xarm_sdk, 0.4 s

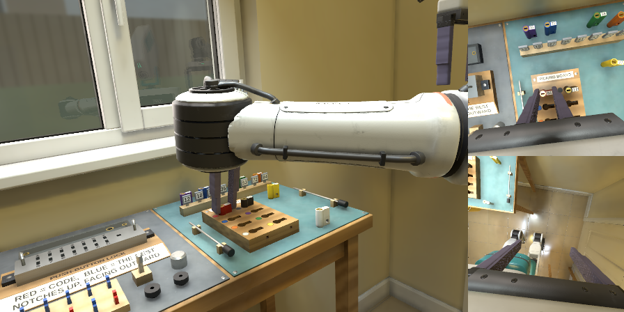R 304 -205 1145, 0 0 -100, 0 -100 0, 128. L 571 285 902, 21 0 -98, 0 -100 0, 33. Base. Camera -37 627 1174, 83 -52 -22, -55 -83 -9
right.set_servo_cartesian([303.6, -205.0, 1144.9, -180.0, 0.0, 0.0])
right.set_gripper_position(850)
left.set_servo_cartesian([571.5, 284.8, 902.1, 179.9, -12.2, -0.1])
left.set_gripper_position(217)
base.move(0.0, 0.0, 0.0)

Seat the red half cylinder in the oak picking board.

right.set_servo_cartesian([303.4, -204.6, 1145.1, -180.0, 0.0, 0.0])
left.set_servo_cartesian([571.5, 284.8, 901.1, 179.9, -12.2, -0.1])
left.set_gripper_position(316)
base.move(0.2, 0.0, 0.0)
